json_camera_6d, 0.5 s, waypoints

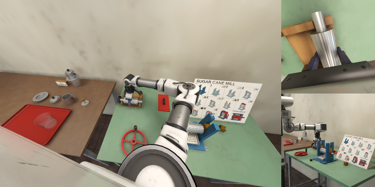R -87 61 794, -7 67 74, -13 72 -68, 55. Base. Camera 669, 0 -68 -73
{"arm": {"position": [-0.087, 0.061, 0.794], "rotation": [0.989, 0.140, -0.039, -0.129, 0.725, -0.677], "gripper": 0.055}, "base": [0.000, 0.000, 0.000]}

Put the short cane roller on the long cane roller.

{"arm": {"position": [-0.063, 0.013, 0.719], "rotation": [0.989, 0.142, -0.037, -0.130, 0.727, -0.674], "gripper": 0.045}, "base": [0.000, 0.000, 0.000]}
